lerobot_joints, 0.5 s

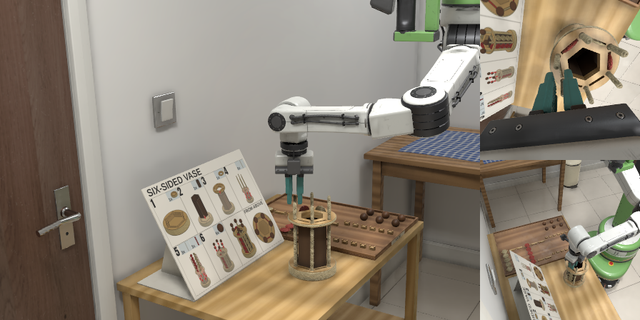R joints -93 74 95 91 -73 -86 -112, 678 329 203, 0 0 -100, -93 -38 0, 16. Torso joints 547. Base. Camera 29 1780 774, 47 -84 -28, -88 -48 -3
{"j1.pos": -92.8, "j2.pos": 73.6, "j3.pos": 94.6, "j4.pos": 91.5, "j5.pos": -73.5, "j6.pos": -86.0, "j7.pos": -112.0, "grip.pos": 17, "t1.pos": 547.1, "forward.pos": 0.0, "left.pos": 0.0, "turn_left.pos": 0.0}

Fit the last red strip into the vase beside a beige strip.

{"j1.pos": -87.4, "j2.pos": 76.1, "j3.pos": 93.1, "j4.pos": 102.1, "j5.pos": -75.7, "j6.pos": -89.8, "j7.pos": -120.9, "grip.pos": 39, "t1.pos": 547.0, "forward.pos": 0.0, "left.pos": 0.2, "turn_left.pos": 0.0}
